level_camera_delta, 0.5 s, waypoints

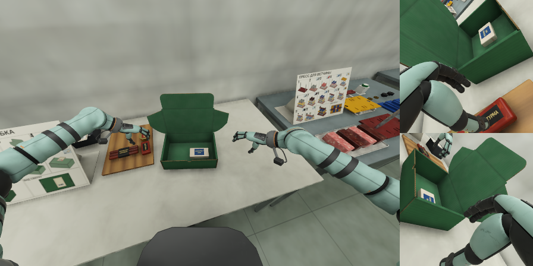R 186 469 351, -28 94 20, -77 -34 54, 70, tips 12 -3 105, 18 80 106, 3 81 105. L -285 500 404, 6 100 2, -91 7 -41, 54, tips 13 -7 105, 18 -73 106, 3 -73 105. Base. Head 0 43. Camera 1409, 0 74 67, 100 0 0

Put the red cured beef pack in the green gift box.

R501500501500500500501t500500500i500500500m500500500 L499557515500507500501t500501500m500500500 B500500500
